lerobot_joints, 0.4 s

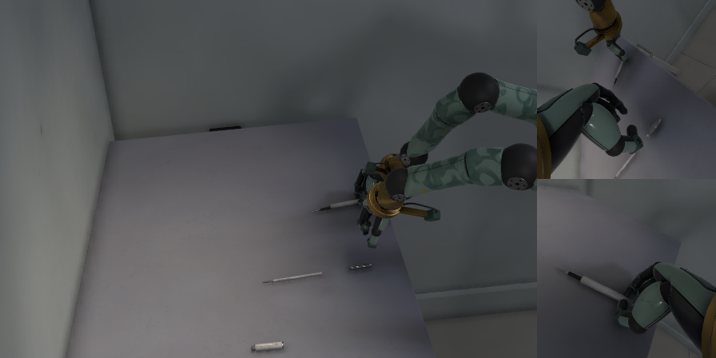R joints 123 -17 -24 105 56 9 39, 475 -302 -2, 44 7 -90, 16 -99 -1, 0, tips 15 29 90, 16 46 91, 5 37 53. L joints 121 -10 31 62 10 -31 -80, 494 -67 63, 31 3 -95, -9 100 0, 12, tips 14 -22 90, 14 -57 92, 5 -37 62. Torso joints 526. Camera 686 1321 1022, -1 -87 -50, -100 6 -8
{"right_j1.pos": 123.3, "right_j2.pos": -16.6, "right_j3.pos": -23.7, "right_j4.pos": 104.9, "right_j5.pos": 56.3, "right_j6.pos": 8.8, "right_j7.pos": 39.4, "right_grip.pos": 0, "right_thumb_x.pos": 14.8, "right_thumb_y.pos": 29.3, "right_thumb_z.pos": 89.6, "right_index_x.pos": 15.6, "right_index_y.pos": 46.4, "right_index_z.pos": 90.8, "right_middle_x.pos": 5.4, "right_middle_y.pos": 37.4, "right_middle_z.pos": 52.9, "left_j1.pos": 121.1, "left_j2.pos": -9.6, "left_j3.pos": 31.0, "left_j4.pos": 61.7, "left_j5.pos": 10.4, "left_j6.pos": -30.6, "left_j7.pos": -80.2, "left_grip.pos": 15, "left_thumb_x.pos": 14.0, "left_thumb_y.pos": -22.3, "left_thumb_z.pos": 90.4, "left_index_x.pos": 14.5, "left_index_y.pos": -56.9, "left_index_z.pos": 91.6, "left_middle_x.pos": 5.1, "left_middle_y.pos": -36.6, "left_middle_z.pos": 62.2, "t1.pos": 526.1}

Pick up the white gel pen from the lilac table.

{"right_j1.pos": 123.4, "right_j2.pos": -17.1, "right_j3.pos": -23.8, "right_j4.pos": 105.6, "right_j5.pos": 54.9, "right_j6.pos": 8.6, "right_j7.pos": 41.0, "right_grip.pos": 0, "right_thumb_x.pos": 14.8, "right_thumb_y.pos": 30.3, "right_thumb_z.pos": 89.6, "right_index_x.pos": 15.6, "right_index_y.pos": 44.4, "right_index_z.pos": 90.8, "right_middle_x.pos": 5.5, "right_middle_y.pos": 37.4, "right_middle_z.pos": 53.9, "left_j1.pos": 121.0, "left_j2.pos": -9.6, "left_j3.pos": 31.0, "left_j4.pos": 61.8, "left_j5.pos": 10.4, "left_j6.pos": -30.5, "left_j7.pos": -80.2, "left_grip.pos": 14, "left_thumb_x.pos": 14.0, "left_thumb_y.pos": -22.2, "left_thumb_z.pos": 90.4, "left_index_x.pos": 14.5, "left_index_y.pos": -56.9, "left_index_z.pos": 91.5, "left_middle_x.pos": 5.1, "left_middle_y.pos": -36.6, "left_middle_z.pos": 61.7, "t1.pos": 526.6}
